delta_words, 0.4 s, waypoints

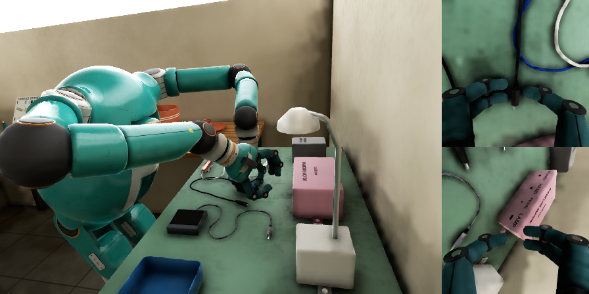R 102 325 651, 70 65 30, 48 -74 47, 24, tips 0 -21 130, 12 20 130, -12 20 130. L 58 435 824, 2 100 -1, 72 0 69, 22, tips 0 20 129, 12 -19 130, -12 -19 130. Base. Camera 434, -3 32 95, 100 9 0

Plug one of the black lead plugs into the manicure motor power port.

R up 1 open 1t500500500i500500500m500500500 L right 0 close 9t500495500i500504500m500505500
